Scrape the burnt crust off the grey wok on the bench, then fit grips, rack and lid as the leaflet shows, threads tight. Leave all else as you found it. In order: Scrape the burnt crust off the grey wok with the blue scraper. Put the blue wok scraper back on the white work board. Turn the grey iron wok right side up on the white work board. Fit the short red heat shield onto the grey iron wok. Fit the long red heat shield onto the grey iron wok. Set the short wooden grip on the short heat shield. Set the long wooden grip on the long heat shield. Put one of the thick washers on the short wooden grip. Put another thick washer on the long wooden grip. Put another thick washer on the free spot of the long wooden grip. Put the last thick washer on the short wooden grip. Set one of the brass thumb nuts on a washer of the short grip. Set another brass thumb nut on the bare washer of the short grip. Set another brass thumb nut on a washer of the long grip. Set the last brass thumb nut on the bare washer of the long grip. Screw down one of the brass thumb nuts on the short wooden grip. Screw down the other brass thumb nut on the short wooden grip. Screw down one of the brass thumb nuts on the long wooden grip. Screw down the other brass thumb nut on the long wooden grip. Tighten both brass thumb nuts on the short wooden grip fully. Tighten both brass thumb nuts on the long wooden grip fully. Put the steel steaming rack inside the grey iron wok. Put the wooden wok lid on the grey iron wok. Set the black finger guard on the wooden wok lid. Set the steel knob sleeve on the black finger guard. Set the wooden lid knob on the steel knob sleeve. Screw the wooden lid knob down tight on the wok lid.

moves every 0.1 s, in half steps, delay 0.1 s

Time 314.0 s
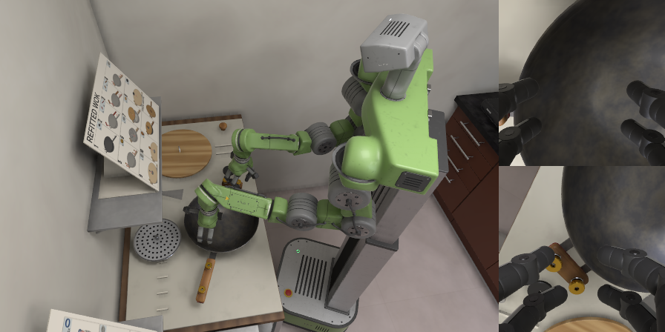C551 R491783462492599506425498434032t519472646i518520646m482521645r482480645e569739477 L463802416493600500518501598070t518543647i518458647m482458647r482543647e543740397

R501518525499516499500t500501501m500504501r500496501 L547582555500502492500
R501518525499518499500t500500501 L537570543
R499518524497518497500 L526552530500500497500
R499516524496518499500 L516534515501500499500
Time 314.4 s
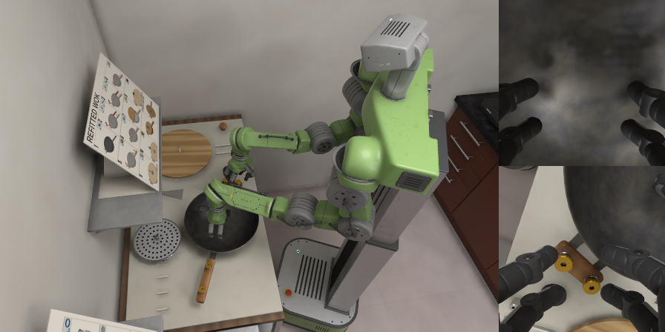C551 R491788467494600505417498445034t519474647i518524646m482525647r482475646e569740479 L473820428499600499519501598070t518543647i518457647m482458647r482543647e544745401

R501516525496516499500 L506518505
R502518524499516499500 L503508500
R502518524499518499500 L503502500
R501518525497518497500
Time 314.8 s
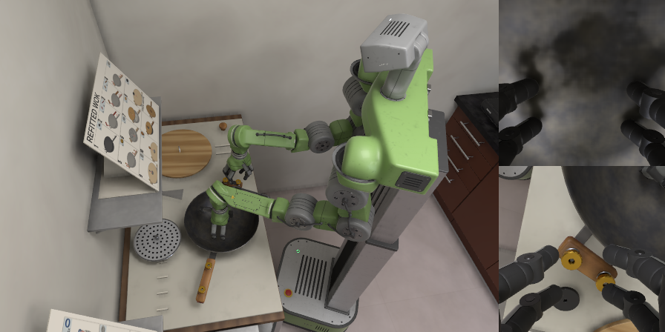C551 R491791472496600503411498454034t519475647i518525646m482525647r482475647e569741480 L474824430500600500519500598070t518543647i518457647m482458647r482543647e544746401

R501518525497518497500
R499516524497516497500
R502516524499516499500
R501516523499516499500
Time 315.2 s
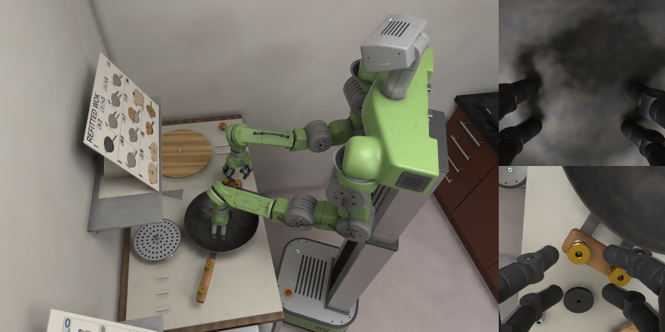C551 R491795477499600501406499467034t519475647i518525646m482525647r482475647e568741482 L474824430500600500519500598070t518543647i518457647m482458647r482543647e544746401

R501516520499514499500
R499514516497512500500
R503512511
R503508506500504500500
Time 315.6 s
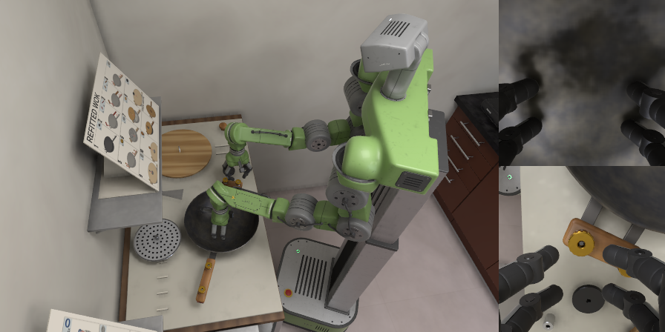C551 R490799481500600500403500476034t519475647i518525646m482525647r482475647e568742484 L474824430500600500519500598070t518543647i518457647m482458647r482543647e544746401

hold
R501500499500500500500
hold
hold
hold
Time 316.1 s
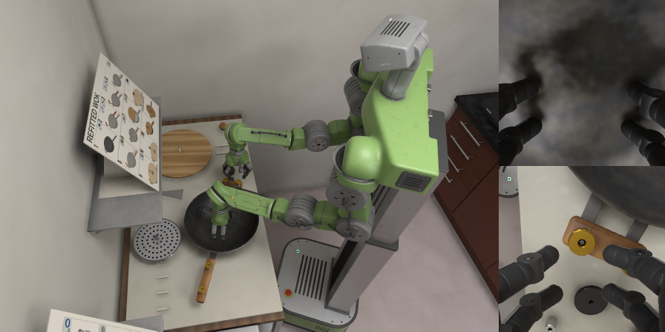C551 R490800481500600500403500476034t519475647i518525646m482525647r482475647e567743484 L474824430500600500519500598070t518543647i518457647m482458647r482543647e544746401

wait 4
R503498497 L501502499
L501508499
L501512499
R501500501 L503518500
L503520500
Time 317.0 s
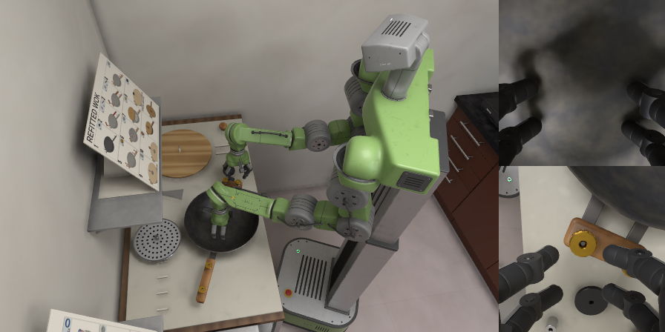C551 R491799481500600500403500476034t519475647i518525646m482525647r482475647e567742483 L474824430500600500519500598070t518543647i518457647m482457646r482543646e544746401

L501522499
L503524497
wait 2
Lm500500501
hold
